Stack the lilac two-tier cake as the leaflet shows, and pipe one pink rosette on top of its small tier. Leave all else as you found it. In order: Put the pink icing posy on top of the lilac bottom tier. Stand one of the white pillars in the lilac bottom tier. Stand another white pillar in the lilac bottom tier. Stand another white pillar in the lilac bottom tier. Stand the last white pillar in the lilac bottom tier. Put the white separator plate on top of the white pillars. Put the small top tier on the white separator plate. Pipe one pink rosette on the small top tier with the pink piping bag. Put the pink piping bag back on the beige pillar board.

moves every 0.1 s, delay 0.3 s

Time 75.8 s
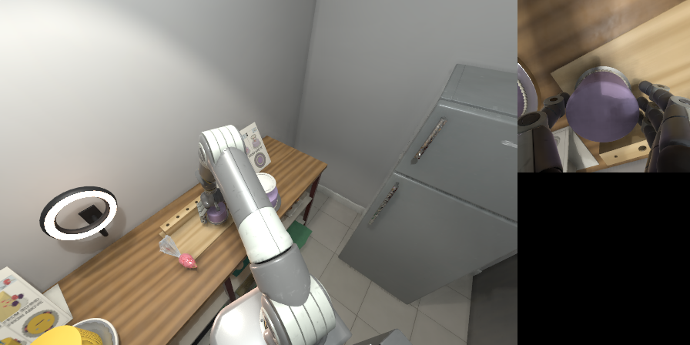C545 R443726403500600500408500461110t500432676i530565678m500565678r470565678e476580350

Rt500492500i500488500m500495500r500489500
Rt500497500i500502500m500499500r500501500
Rt500503500i500504500m500499500r500503500
Rt500509500i500502500m500496500r500502500
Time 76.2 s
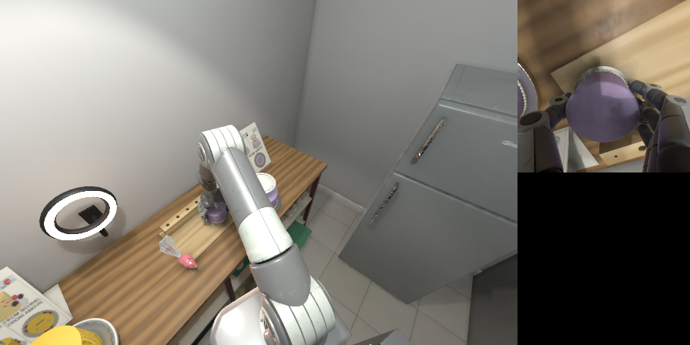C545 R443726403500600500408500461096t500437676i530550678m500556678r470549678e476580350

Rr500499500
Rt500511500i500493500m500490500r500493500
Rm500489500
Rt500510500i500494500m500488500r500494500
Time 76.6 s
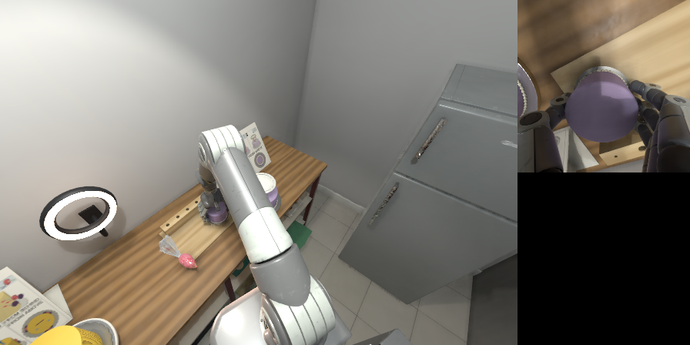C545 R443726403500600500408500461095t500438676i530552678m500556678r470551678e476580350

Rt500511500m500487500
hold
R500498500
R500491500
R500481500
R500468500
R501458500
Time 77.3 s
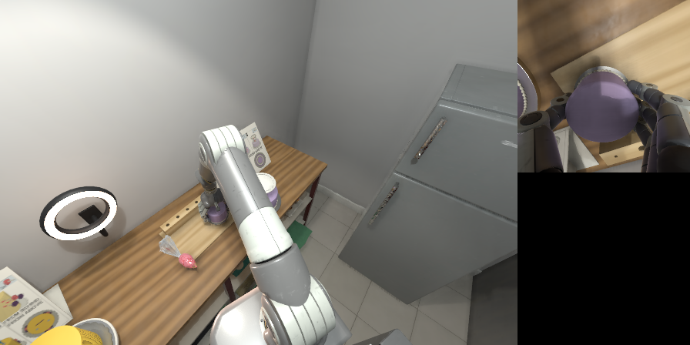C545 R443726403500600500408500461093t500439676i530548678m500555678r470548678e476579350

R505451503
R511449506500501500500
R521452510500503500500
R530457514499504500500
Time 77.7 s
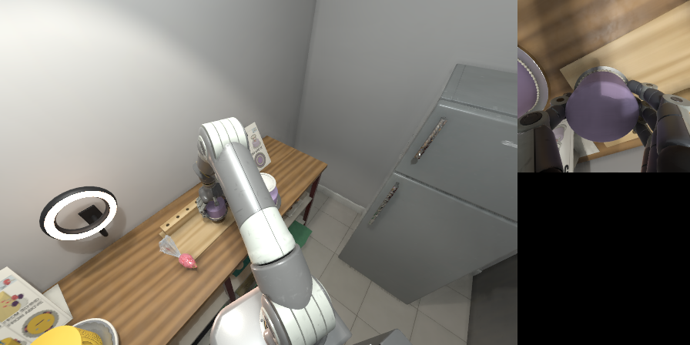C545 R444711403500600500408500461093t500439676i530548678m500555678r470548678e480568345

R535461517499505500500
R537465519500505500500
R541472520500504499500
R544479521499503499500
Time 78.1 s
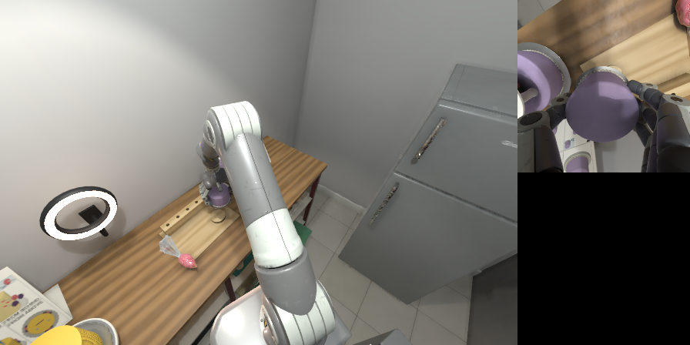C545 R454691408500600500406500466093t500439676i530548678m500555678r470548678e490557340

R547489522
R549496523
R549501523
R547502523e517509512
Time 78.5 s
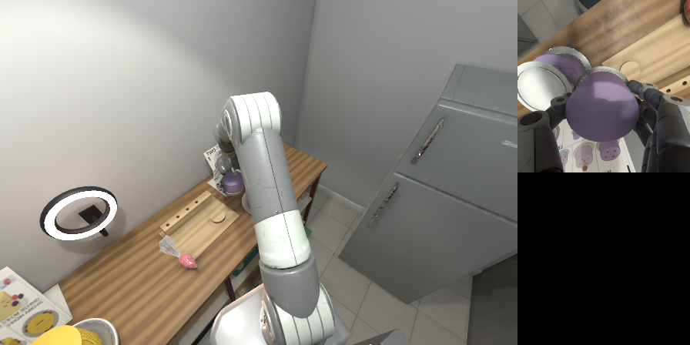C545 R472680417500600500404500471093t500439676i530548678m500555678r470548678e500555341

R544506521
R538511518
R524516511
R509516504
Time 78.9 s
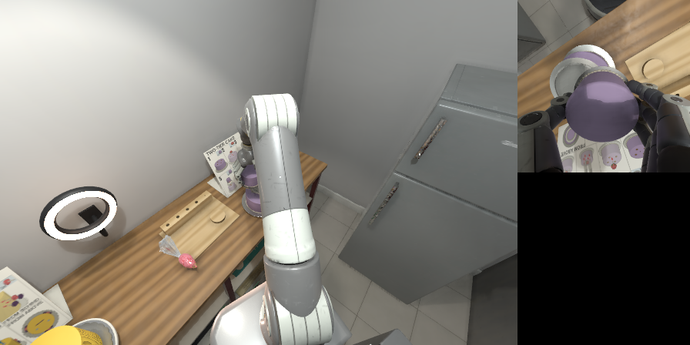C545 R494681427500600499404500471093t500439676i530548678m500555678r470548678e508559346

R501510500
hold
R500498500501500500500
hold
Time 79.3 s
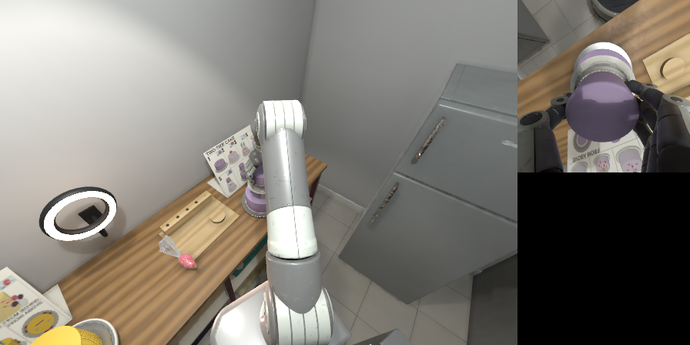C545 R503688431500600499404500471093t500439676i530548678m500555678r470548678e511564350

R500499499
R500501499
R500502499
R500503499
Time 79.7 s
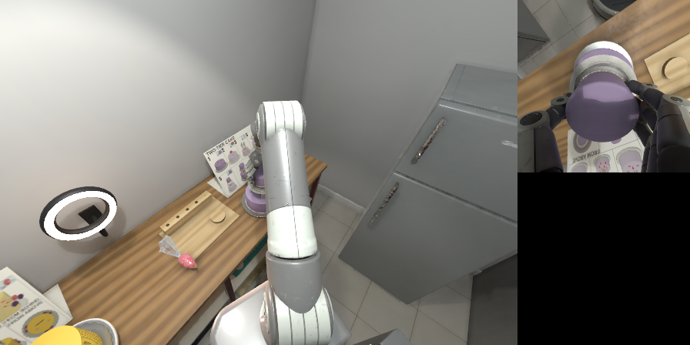C545 R503688432500600500404500471093t500439676i530548678m500555678r470548678e511563350

R499504499
R499504499
R500503500
R500503500
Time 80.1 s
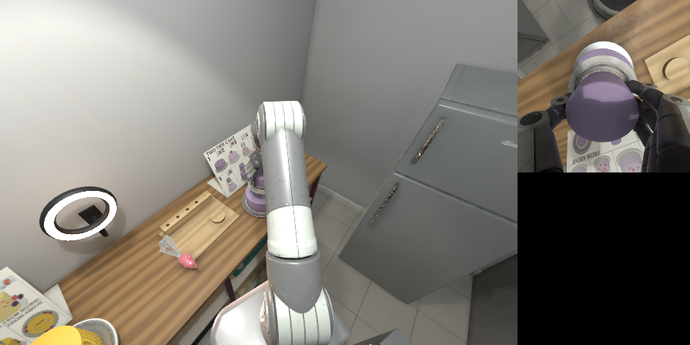C545 R503689431500600500404500471093t500439676i530548678m500555678r470548678e511564351

R500503500
R500502499
hold
hold
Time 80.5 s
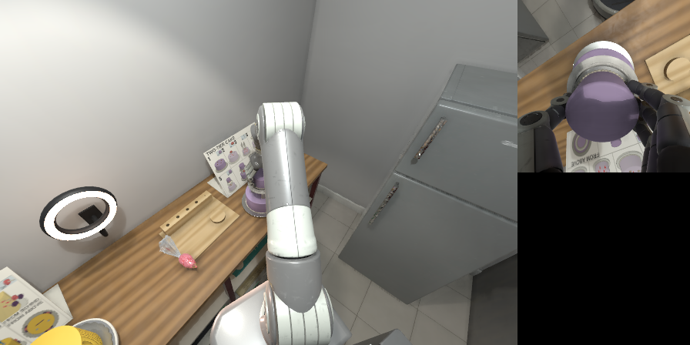C545 R502691431500600500404500471093t500439676i530548678m500555678r470548678e511565351

hold
Rt500506500i500499500m500494500r500498500
Rt500500501i500499500m500500501r500499500
Rt500499500i500502500m500502500r500502500
Rt500497500i500503500m500503500r500503500
Rt500497500i500505500m500504500r500504500
Rt500492500i500512500m500507500r500512500
Rt500488500i500521500m500515500r500521500
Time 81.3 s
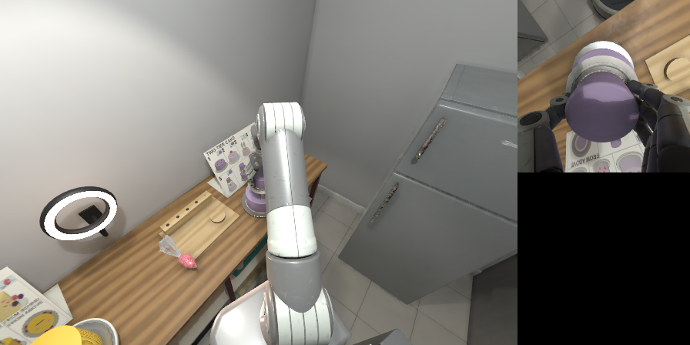C545 R502692431500600500404500471098t500437676i530549678m500557679r470550678e511565351

R500497500t500489499i500519499r500519499
R500488500t500495499i500512499m500508499r500512499
R500476500
R500463500t500499500
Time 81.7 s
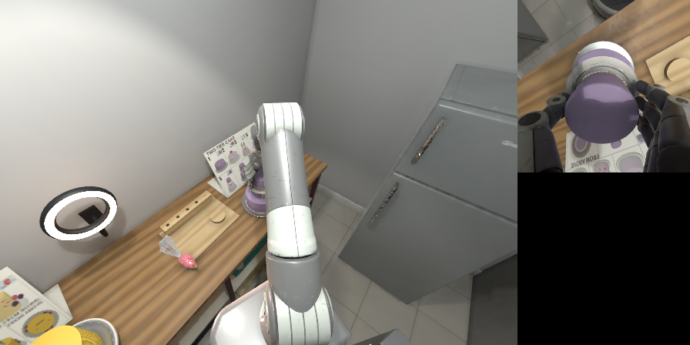C545 R502691431500600500404500471121t500426676i530568679m500571679r470568679e511565351

R498455498t500499500
R488463488
R477477476
R468491468
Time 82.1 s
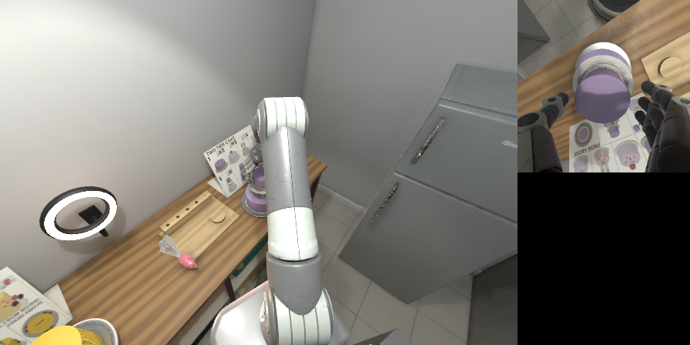C545 R502676431500600501404500471125t500425676i530572678m500573678r470573678e511558346

R463500463t500505500i500496500m500496500r500495500
R463505461t500513500i500488500m500488500r500488500
R463506462499499500500i500488500m500488500r500488500
R463506462499494500500i500488500m500488500r500488500
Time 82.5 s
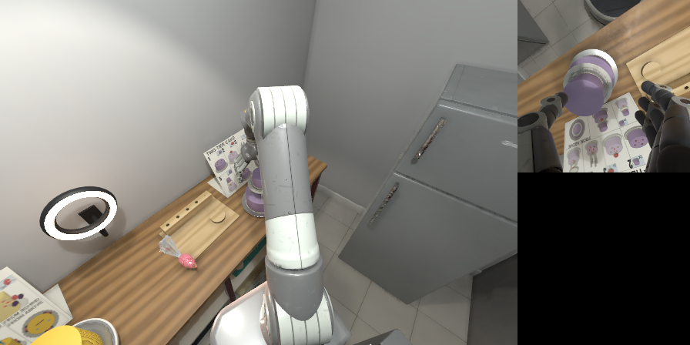C545 R489671418500600501404500471124t500425676i530572678m500572678r470572678e507549336

R463507462499489500500t500505500i500495500m500490500r500495500
R464508462500488500500t500505500i500495500m500495500r500495500
R463508462500488500500t500507500i500495500m500496500r500495500
R463508461499488500500t500498500i500498500r500498500e485495487
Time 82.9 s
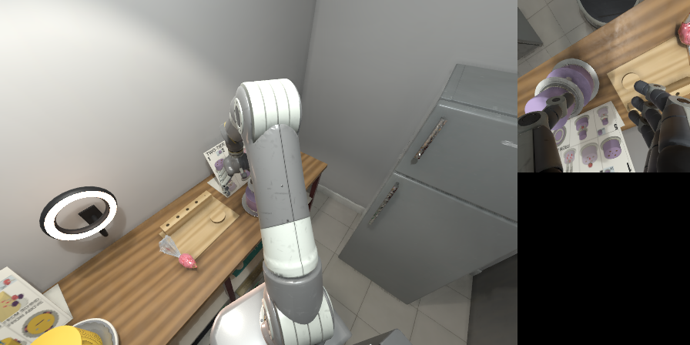C545 R473674401500600500407500463097t500437676i530558678m500557678r470558678e501544328

R463508462499487501500t500501500i500496500m500495500r500496500
R463509462500487501500t500504500i500498500m500499500r500499500
R464509462500488500500r500499500
R463508462500488500500t500503500i500499500m500499500r500498500
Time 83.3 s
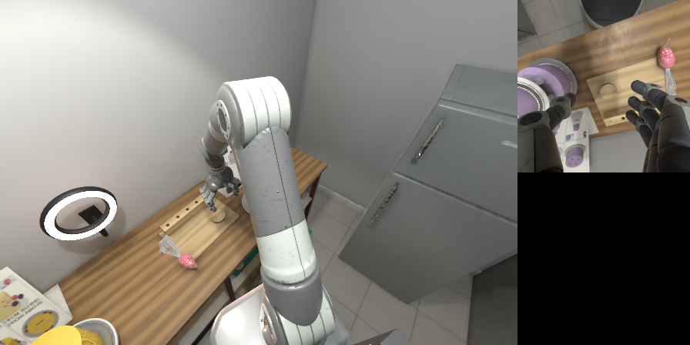C545 R456678383500600500416500445091t500439676i530554678m500553678r470554678e495541322

R463508462500487500500t500506500i500497500m500497500r500496500
R464509462499487500500t500502500i500500501m500501500r500500501
R464510462499488500500i500501500r500501500
R464514464500487501500m500502500
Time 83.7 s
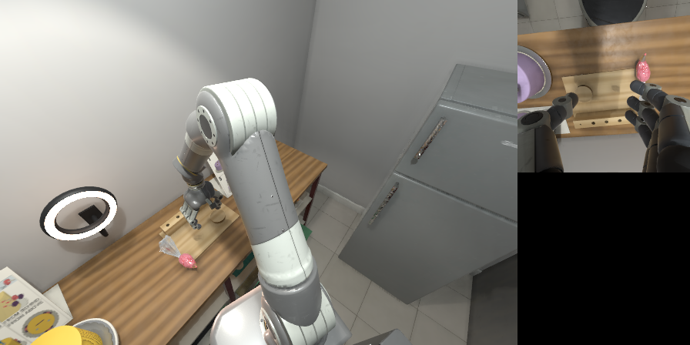C545 R440682366500600501428501430085t500444676i530552678m500552678r470552678e489541318

R466519466500486501500
R472529470500489500500
R478539477500493500500
R486545487
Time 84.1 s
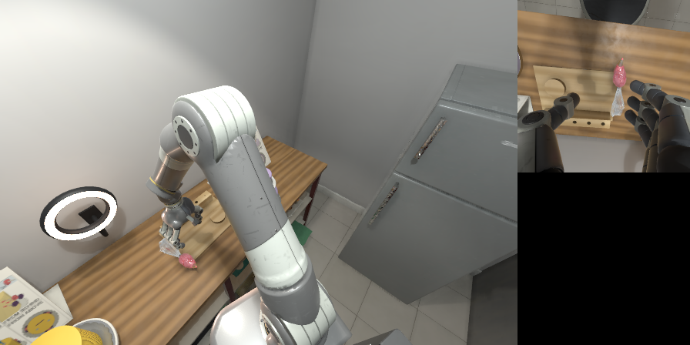C545 R424688350500600500444500417084t500445676i530553678m500553678r470553678e479544317

R494545494
R499536498
R501524500e488514505
R501511501e494506501
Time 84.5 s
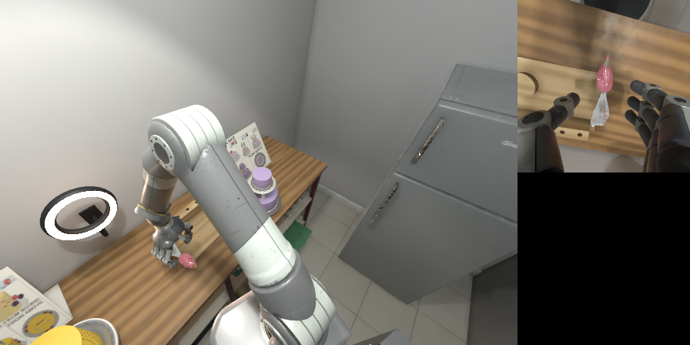C545 R417707343501600500450501414084t500445676i530553678m500553678r470553678e466555321

R501502501500500501500e499501500
hold
R501500500
R500502500t500504500i500496500m500496500r500496500
